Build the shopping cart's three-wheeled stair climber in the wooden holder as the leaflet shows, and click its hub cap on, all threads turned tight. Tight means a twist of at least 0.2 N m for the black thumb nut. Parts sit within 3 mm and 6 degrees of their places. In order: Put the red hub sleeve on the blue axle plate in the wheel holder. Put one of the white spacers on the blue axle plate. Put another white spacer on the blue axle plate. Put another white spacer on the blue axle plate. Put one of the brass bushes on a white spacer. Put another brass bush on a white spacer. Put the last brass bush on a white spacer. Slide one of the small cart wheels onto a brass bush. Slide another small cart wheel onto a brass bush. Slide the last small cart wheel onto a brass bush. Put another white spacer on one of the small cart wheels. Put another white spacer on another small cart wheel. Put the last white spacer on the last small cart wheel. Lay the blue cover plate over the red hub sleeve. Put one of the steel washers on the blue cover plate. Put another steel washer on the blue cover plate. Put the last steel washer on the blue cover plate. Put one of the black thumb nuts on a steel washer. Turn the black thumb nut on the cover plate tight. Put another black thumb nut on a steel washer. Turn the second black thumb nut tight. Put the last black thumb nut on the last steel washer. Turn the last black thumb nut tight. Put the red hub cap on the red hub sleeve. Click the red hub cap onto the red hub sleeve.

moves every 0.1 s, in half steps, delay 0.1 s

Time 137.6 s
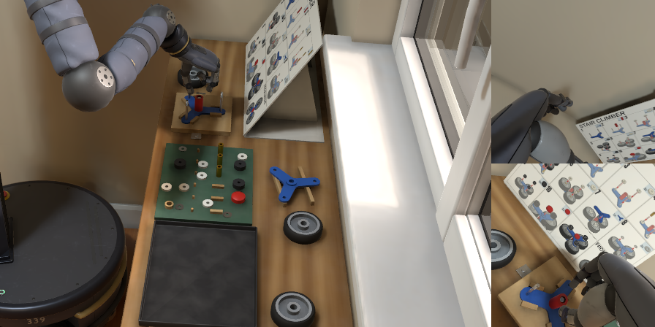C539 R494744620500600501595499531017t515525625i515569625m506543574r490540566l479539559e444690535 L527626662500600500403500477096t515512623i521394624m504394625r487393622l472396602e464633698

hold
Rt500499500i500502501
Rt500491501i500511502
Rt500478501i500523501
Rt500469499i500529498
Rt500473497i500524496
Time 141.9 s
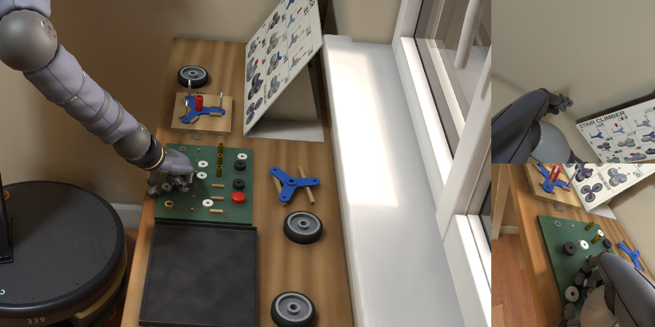C539 R480763549500600500573500569018t517524606i517570607m506543574r490540566l478539560e427651503 L527626662500600500403500477096t515512623i521394624m504394625r487393622l472396602e464633698

Ri500496501
Rt500502500i500495500
Rt500502500i501495500
Rt500502500i501495500
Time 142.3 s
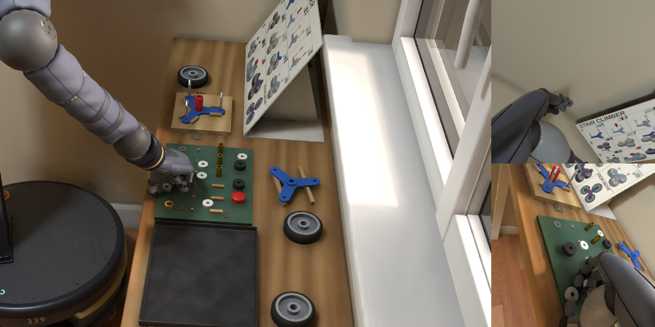C539 R480763549500600500573500569011t517528606i517566608m506543574r490540566l478539560e427651503 L527626662500600500403500477096t515512623i521394624m504394625r487393622l472396602e464633698

Rt500503500i500495500
Rt500499500i499500500
Rt500500499i500499499m500500498r500500499l501500498
Rm500500497r500500497
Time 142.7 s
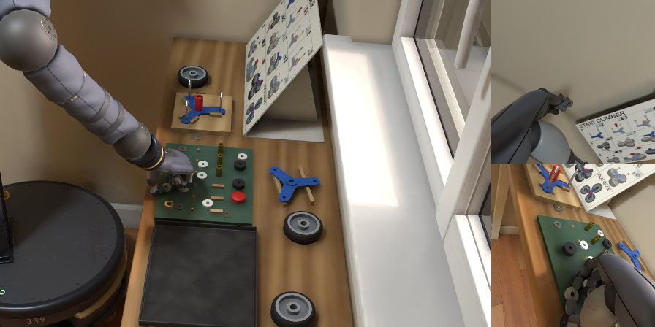C539 R480763549500600500573500569008t517529606i518562608m506543574r490540566l478539560e427651503 L527626662500600500403500477096t515512623i521394624m504394625r487393622l472396602e464633698

R500498500t500502500i500498500m500500497l501500497
R500486502i500498500m500500497r500500497
R501472506m500500497l500501498
R504460530500502500500t500502499i500497499r500501498
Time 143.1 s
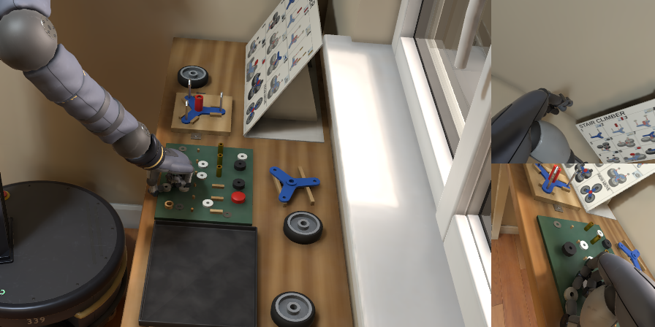C539 R480762549500600500573500569007t517530606i518561608m506543571r490540563l479539557e427650503 L527626662500600500403500477096t515512623i521394624m504394625r487393622l472396602e464633698

R508456557500506500500
R509460583498510500500l500500499
R509468598498512500500
R510470606500514500500
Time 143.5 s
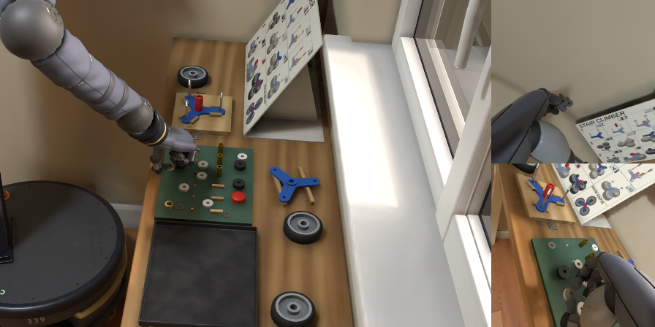C539 R482754559500600500576500565006t517531606i518561608m506543569r490541561l479540555e430645503 L527626662500600500403500477096t515512623i521394624m504394625r487393622l472396602e464633698

R510470606500514500500
R512470605500512500500
R512472605500512500500
R514472605500514500500
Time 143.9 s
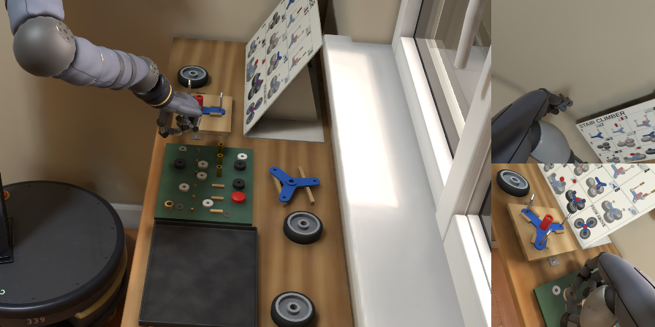C539 R484748582500600500582500558006t517531606i518561608m506543569r490541561l479540555e434656507 L527626662500600500403500477096t515512623i521394624m504394625r487393622l472396602e464633698

R512472603500514500500
R510474589500512500500
R509480567500508498500
R505490538
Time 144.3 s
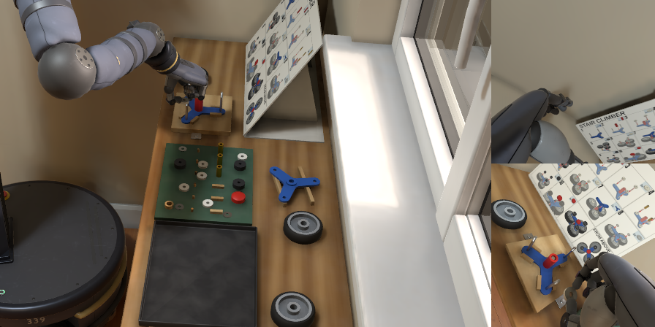C539 R486742603499600500587501550006t517531606i518561608m506543569r490541561l479540555e440673517 L527626662500600500403500477096t515512623i521394624m504394625r487393622l472396602e464633698

R502496512500502500500
hold
hold
R500518498504500499500
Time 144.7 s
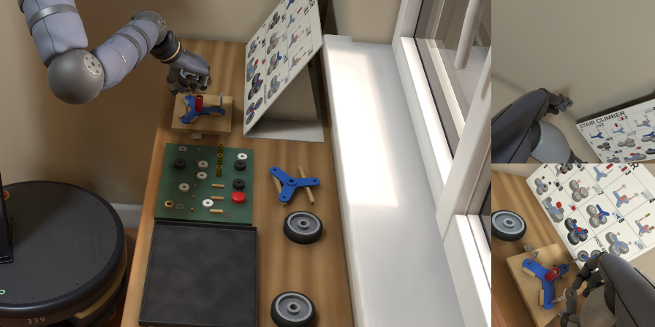C539 R487740608500600500588500548006t517531606i518561608m506543569r490541561l479540555e442677520 L527626662500600500403500477096t515512623i521394624m504394625r487393622l472396602e464633698

R502534498508500497500
R500534498
R500526500502500500500
R500528502
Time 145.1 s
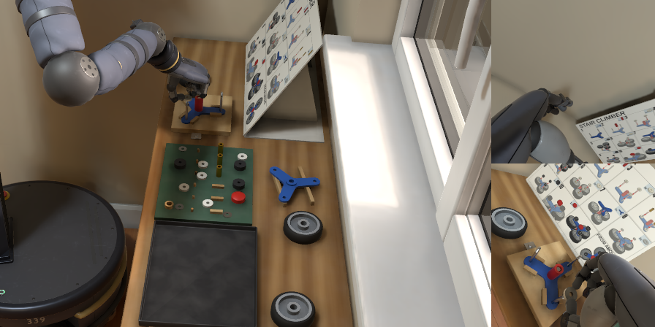C539 R487745608501600503588498548006t517531606i518561608m506543569r490541561l479540555e439678520 L527626662500600500403500477096t515512623i521394624m504394625r487393622l472396602e464633698

R500534502
R500542500
R500544500
R500536500e499512508
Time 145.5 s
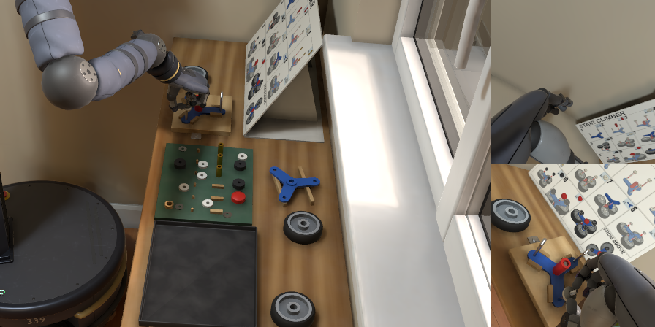C539 R488753608500600503588498548006t517531606i518561608m506543569r490541561l479540555e438681522 L527626662500600500403500477096t515512623i521394624m504394625r487393622l472396602e464633698

R498526500
R500514500
hold
hold
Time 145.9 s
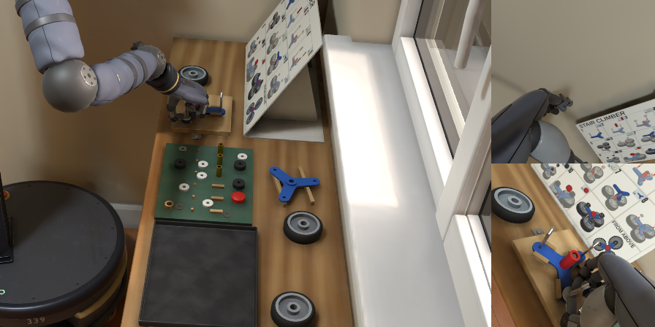C539 R487759608501600503588498548006t517531606i518561608m506543569r490541561l479540555e438683524 L527626662500600500403500477096t515512623i521394624m504394625r487393622l472396602e464633698

hold
Rt500501500i500498500
Rt499500500i500499500
Rt500498500i500502500
Rt500496501i500503500
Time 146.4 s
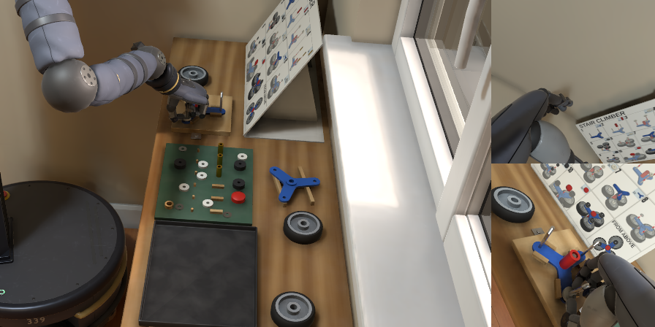C539 R488759608501600503588498548006t517531606i518561608m506543569r490541561l479540555e438683524 L527626662500600500403500477096t515512623i521394624m504394625r487393622l472396602e464633698

Rt500494500i499507500m500500501r500500501l500500501
Rt500494500i499508499m500500503r500500502l500500502
Rm500500504r500499503l501499503
Rm500500504r500499503
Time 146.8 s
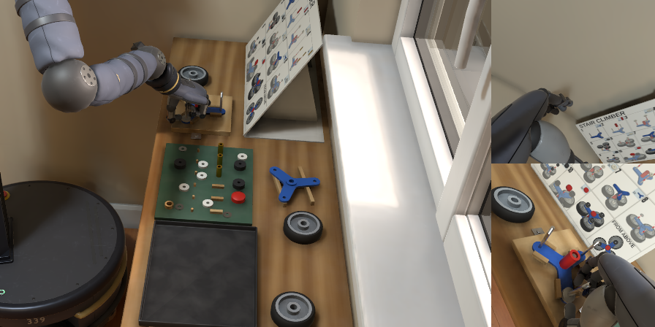C539 R488759608501600503588498548017t517524606i517569608m506543571r490541562l478540556e438683524 L527626662500600500403500477096t515512623i521394624m504394625r487393622l472396602e464633698

Rr500500502l500500502
Rr500500502l500500502
R500484500
R500456500
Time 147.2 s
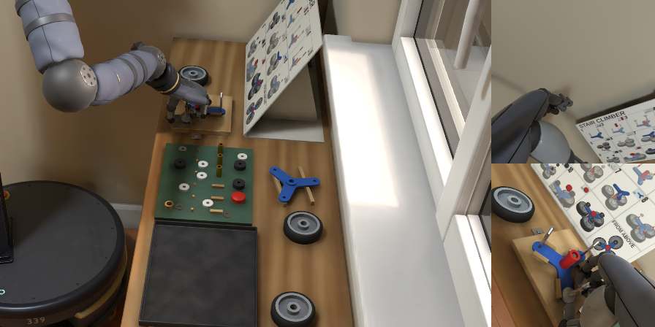C539 R487759608501600503588498548019t517523607i517571607m506543574r490540565l479539559e438683524 L527626662500600500403500477096t515512623i521394624m504394625r487393622l472396602e464633698

R500444482500492500500
R501456449500480500500
R501480421498470500500
R501500407498464500500
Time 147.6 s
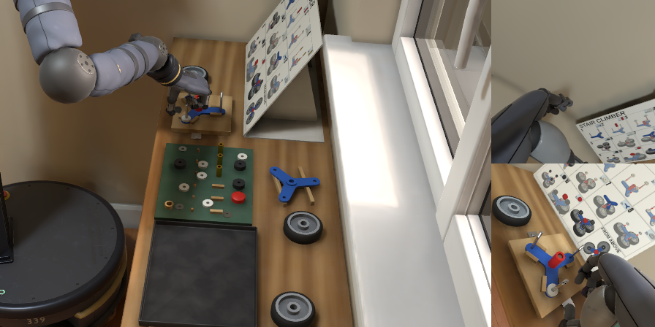C539 R488749601501600503583498556019t517523607i517571607m506543574r490540566l479539560e439675517 L527626663500600500403500477096t515512623i521394624m504394625r487393622l472396602e464633698

R503510405500464500500
R502512413500466500500
R502510425498470500500
R503508445498478500500
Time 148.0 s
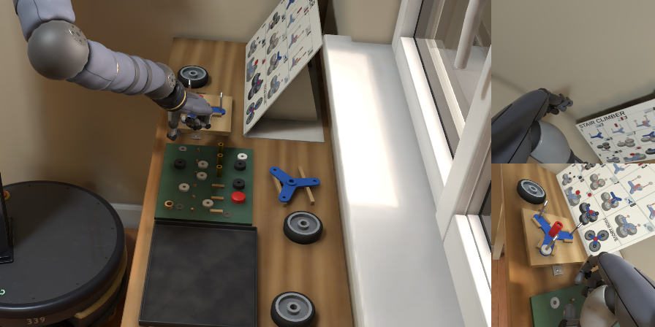C539 R488751582500600502566499575019t517523607i517571607m506543574r490540566l479539560e438657509 L527626662500600500403500477096t515512623i521394624m504394625r487393622l472396602e464633698

R503504463500486500500
R500504474500488500500e514474500
R499504476500490500500e516476502
R500504474498490500500
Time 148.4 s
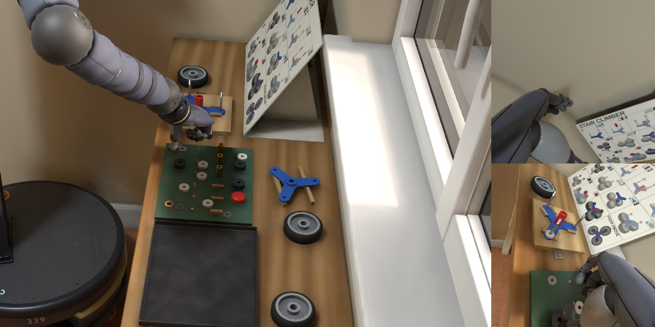C539 R488752574500600501557499582019t517523607i517571607m506543574r490540566l479539560e440650508 L527626662500600500403500477096t515512623i521394624m504394625r487393622l472396602e464633698

R498504474498490500500
R500504474500490500500
R500506468500486502500
R499506452500480500500
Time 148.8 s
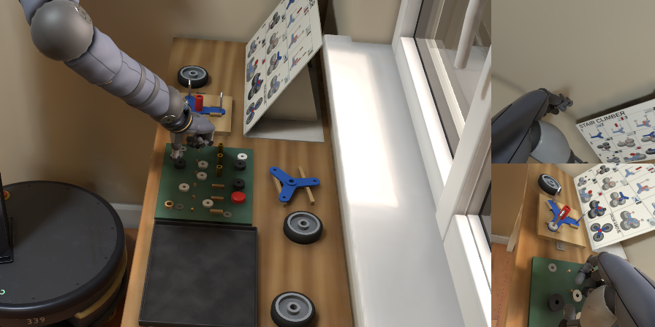C539 R489753568500600501551499586019t517523607i517571607m506543574r490540566l479539560e440647507 L527626662500600500403500477096t515512623i521394624m504394625r487393622l472396602e464633698

R500508441500476500500
R501508435500474500500
R503508435500474500500
R503506447500478498500
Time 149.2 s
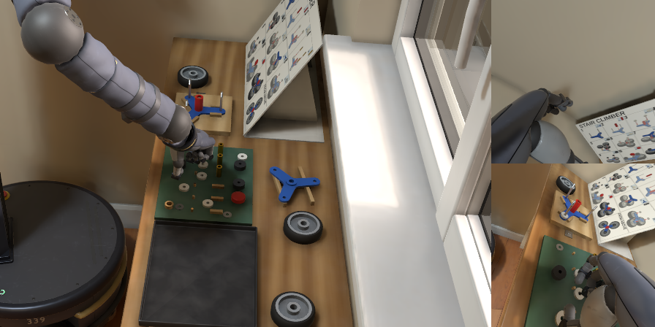C539 R489755555500600501536500593019t517523607i517571607m506543574r490540566l479539560e437648506 L527626662500600500403500477096t515512623i521394624m504394625r487393622l472396602e464633698

R500502474
R499500494498496500500
hold
R500500502
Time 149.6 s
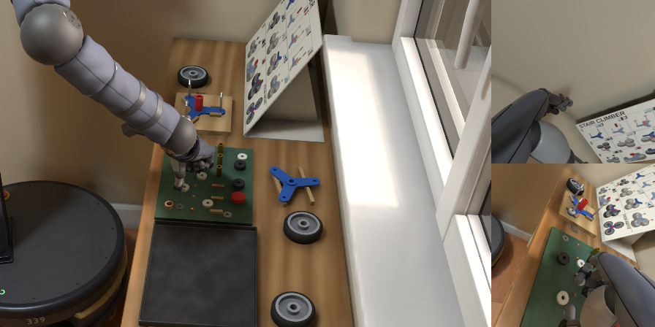C539 R489755549500600500528500596019t517523607i517571607m506543574r490540566l479539560e437649506 L527626662500600500403500477096t515512623i521394624m504394625r487393622l472396602e464633698

R500510500
R502530500
R502542500
R502536500
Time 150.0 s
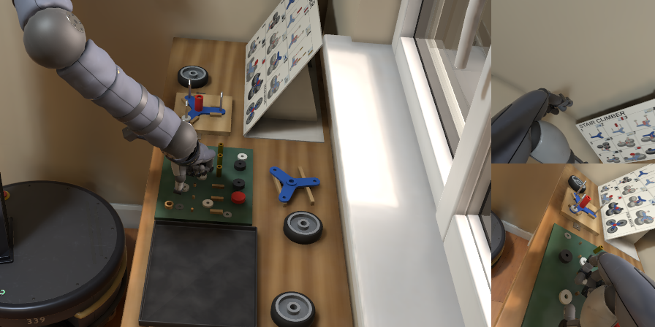C539 R489759550500600500528500596019t517523607i517571607m506543574r490540566l479539560e437651507 L527626662500600500403500477096t515512623i521394624m504394625r487393622l472396602e464633698

R500522500
hold
R498502500
Ri500500501
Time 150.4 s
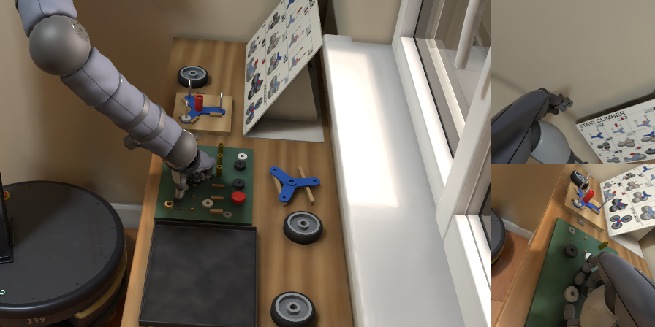C539 R489763550500600500528500596019t517523606i517571607m506543574r490540566l479539560e439655508 L527626662500600500403500477096t515512623i521394624m504394625r487393622l472396602e464633698

hold
Rt500505500i500496501
hold
Ri500495501
Rt500502500i500495500
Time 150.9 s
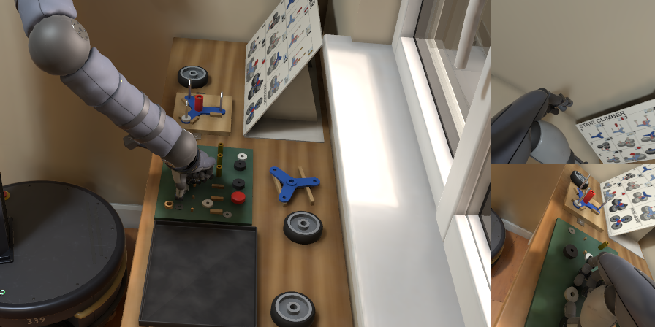C539 R489763550500600500528500596013t517527606i517567607m506543574r490540566l479539560e439655508 L527626662500600500403500477096t515512623i521394624m504394625r487393622l472396602e464633698

Ri500495500
Rt500502500i500495500
Rt500503500i500496501
Rt500502500i500500501
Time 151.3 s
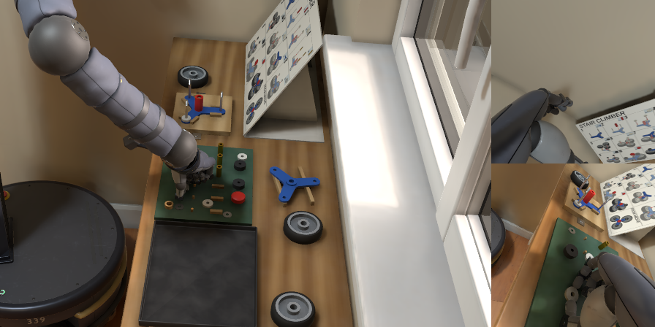C539 R489763550500600500528500596008t517529607i518562607m506543574r490540566l479539560e439655508 L527626662500600500403500477096t515512623i521394624m504394625r487393622l472396602e464633698

Rt500501499i500499499r500500499l500500499
Rm500500497r500500497l500500498
R500496500t501502499i501497499l500500497
R500482500m500500497r500500497
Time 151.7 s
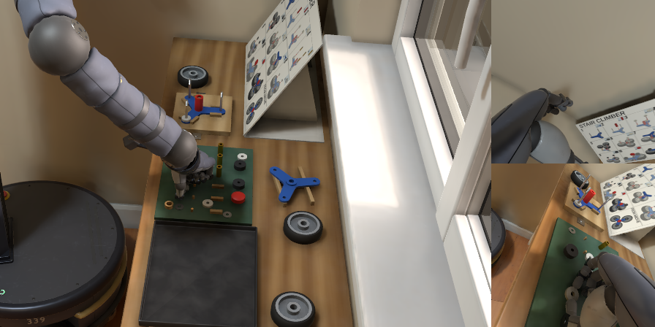C539 R489763550500600500528500596008t517530606i518562607m506543572r490540564l479539558e439655508 L527626662500600500403500477096t515512623i521394624m504394625r487393622l472396602e464633698

R504466514m500500497l500501498
R509458539i500497499r499501498
R517460568
R522468590l501500499
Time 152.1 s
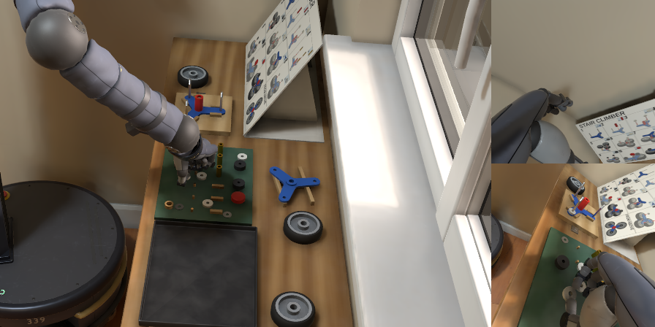C539 R491756555500600500528500596006t518531606i518561607m506543569r490541561l478540556e438651507 L527626662500600500403500477096t515512623i521394624m504394625r487393622l472396602e464633698

R526472603
R527474607
R527476605
R526476603
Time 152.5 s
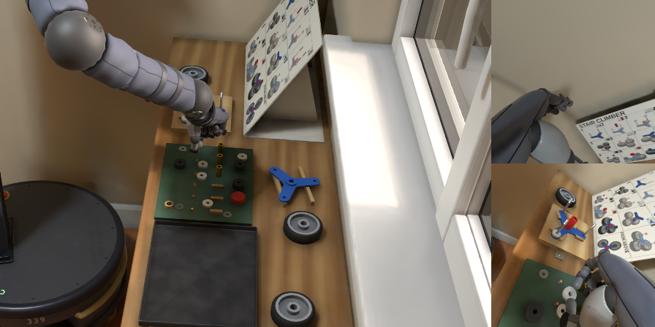C539 R496751576500600500528500596006t518531606i518561608m506543568r490541561l479540555e444653511 L527626662500600500403500477096t515512623i521394624m504394625r487393622l472396602e464633698

R526474603
R526476603e557514545
R527476605
R527474605
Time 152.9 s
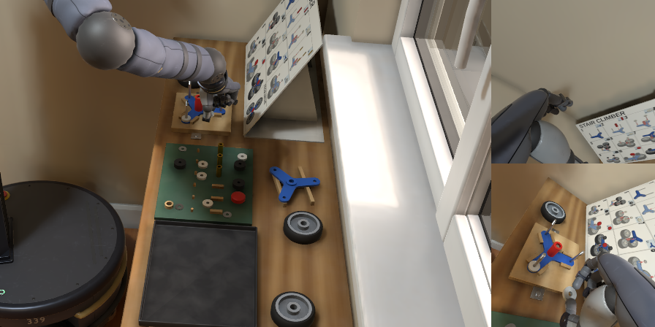C539 R502746599500600500528500596006t518531606i518561608m506543568r490541561l479540555e455657519 L527626662500600500403500477096t515512623i521394624m504394625r487393622l472396602e464633698

R523476596
R521480580
R514486557
R506494525
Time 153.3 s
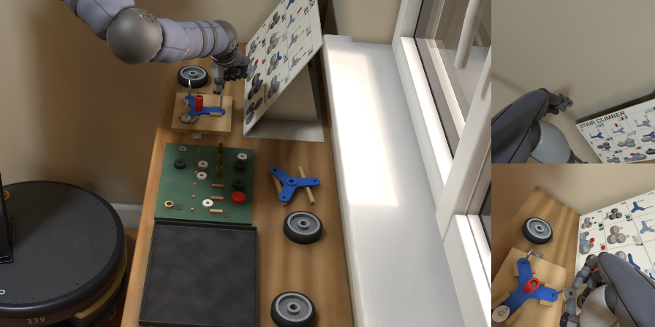C539 R507741618500600500528500596006t518531606i518561608m506543568r490541561l479540555e466661530 L527626663500600500403500477096t515512623i521394624m504394625r487393622l472396602e464633698

hold
R500500498
hold
R502508500502500502500
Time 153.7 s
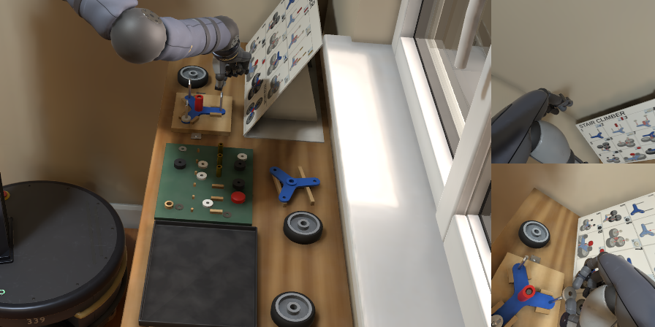C539 R507741619500600500528500596006t518531606i518561608m506543568r490541561l479540555e467661532 L527626662500600500403500477096t515512623i521394624m504394625r487393622l472396602e464633698

R506524501503500506500t499501499
R506532503503500508500
R502528502
R500526500
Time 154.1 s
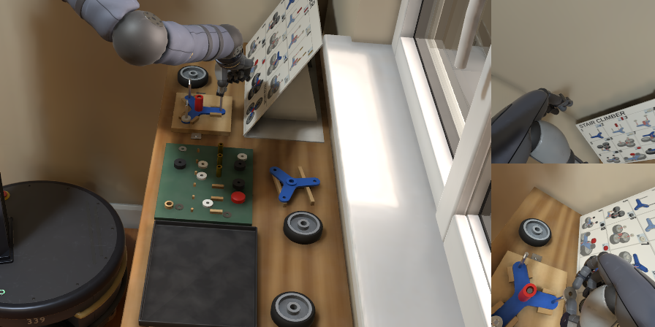C539 R508745620496600502528500596006t518531606i518561608m506543568r490541561l479540555e468664534 L527626662500600500403500477096t515512623i521394624m504394625r487393622l472396602e464633698

R500530500e504510512
R500538500
R500542500
R498542500
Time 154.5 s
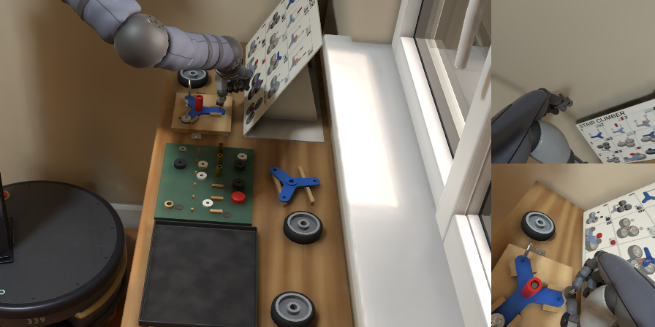C539 R508753620496600502528500596006t517531606i518561608m506543568r490541561l479540555e468666536 L527626662500600500403500477096t515512623i521394624m504394625r487393622l472396602e464633698

R500534500
R500524498
hold
hold
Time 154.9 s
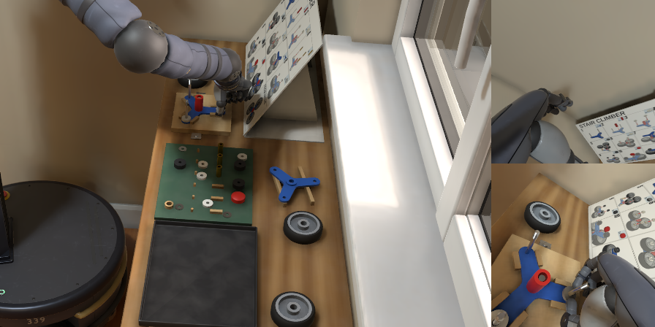C539 R508759620496600502528499596006t517531606i518561608m506543568r490541561l479540555e467671539 L527626662500600500403500477096t515512623i521394624m504394625r487393622l472396602e464633698

hold
R500500500i500498500
Rt500501500i500499500
Rt500498500i500501500
Rt500496501i500503500
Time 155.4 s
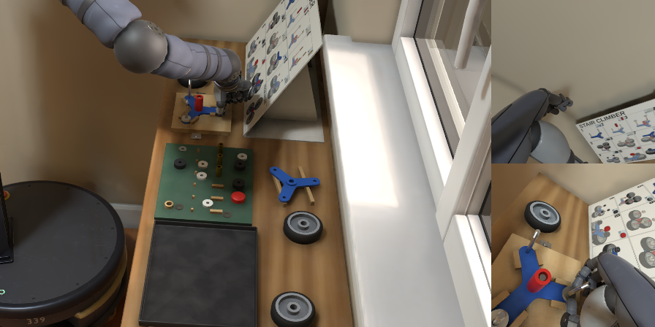C539 R508759620496600502528499596006t517531606i518561608m506543568r490541561l479540555e467671539 L527626662500600500403500477096t515512623i521394624m504394625r487393622l472396602e464633698

Rt500495500i500505499
Rt499494500i499508500m500500503r500500502l500500502
Rm500500504r500499503l500499502
Rm500500504l500499503
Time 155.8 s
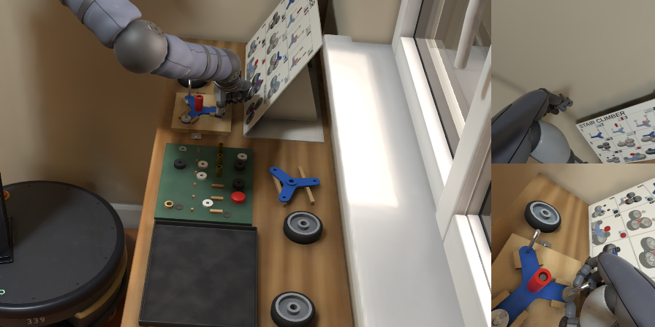C539 R508759620496600502528499596014t517525607i518566607m506543569r490541561l479540555e467671539 L527626662500600500403500477096t515512623i521394624m504394625r487393622l472396602e464633698

Rm500500503r500500502
Rr500500502l500500502
R500486500r500500502
R500460500
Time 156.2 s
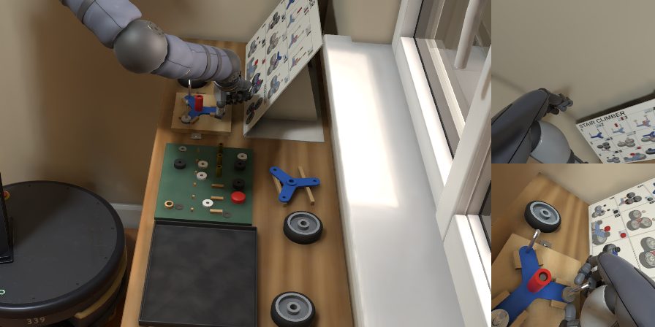C539 R508759620496600502528499596018t517523607i517570608m506543574r490540565l478539559e467671539 L527626662500600500403500477096t515512623i521394624m504394625r487393622l472396602e464633698

R500440498
R499438496500498500500l501500500
R503448490500492500500
R505466477500486500500e498478482
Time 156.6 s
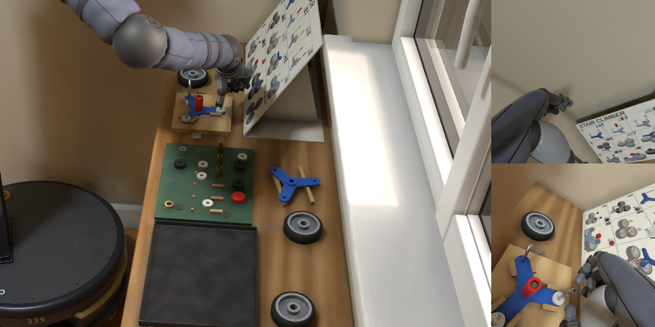C539 R508749619496600502528499596018t516523607i517570608m506543574r490540566l478539559e467666535 L527626662500600500403500477096t515512623i521394624m504394625r487393622l472396602e464633698

R506482469500482500500e496484484
R507492465500482500500
R505498465502482500500
R503504465500482498500
